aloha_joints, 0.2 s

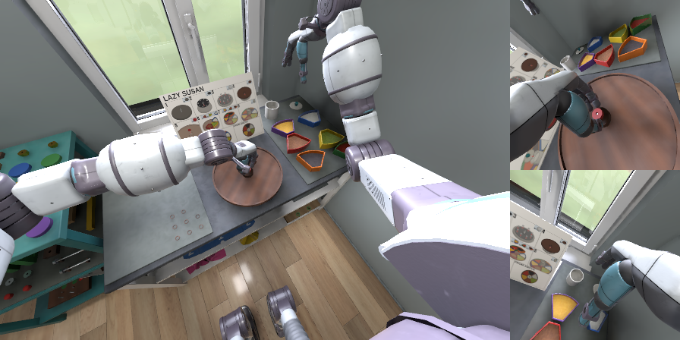R joints 68 32 -1 96 33 -99 4, 809 -437 323, -1 0 -100, 100 0 -1, 119, tips 21 -14 152, 30 130 154, 6 130 155. L joints 97 27 -95 113 42 -56 47, 587 -140 91, -1 0 -100, -64 77 1, 28, tips 21 -34 153, 33 -82 155, 9 -83 154. Torso joints 436. Base. Head -22 56. Camera 202 -25 673, 51 -20 -83, -37 -93 0
[1.685, 0.475, -1.662, 1.976, 0.727, -0.981, 0.816, 0.24, 0.021, -0.034, 0.153, 0.033, -0.082, 0.155, 0.009, -0.083, 0.154, 1.191, 0.565, -0.009, 1.678, 0.569, -1.731, 0.063, 1.00, 0.021, -0.014, 0.152, 0.030, 0.130, 0.154, 0.006, 0.130, 0.155, 0.436, 0.000, 0.000, 0.000, -0.376, 0.986]

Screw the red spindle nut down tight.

[1.595, 0.407, -1.601, 2.015, 0.499, -1.334, 1.252, 0.24, 0.022, -0.033, 0.153, 0.034, -0.082, 0.154, 0.009, -0.083, 0.154, 1.191, 0.565, -0.009, 1.677, 0.570, -1.729, 0.062, 1.00, 0.021, -0.014, 0.152, 0.030, 0.130, 0.154, 0.006, 0.130, 0.155, 0.436, 0.000, 0.000, 0.000, -0.373, 0.986]
